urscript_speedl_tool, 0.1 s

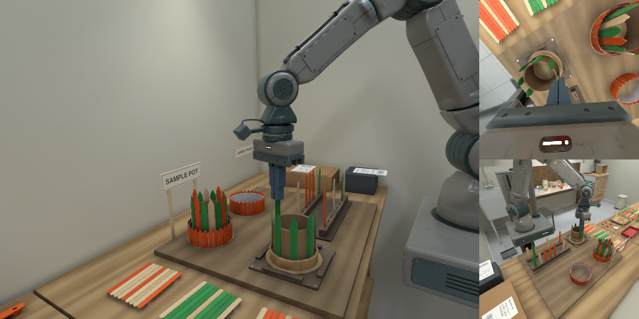R 76 206 578, -1 100 0, -59 0 81, 1. Camera 363, -1 21 98, 100 4 0

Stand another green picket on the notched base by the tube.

speedl(in_tool([0.005, -0.003, 0.042, 0.00, 0.00, 0.00]), a=5)
rq_move(255)
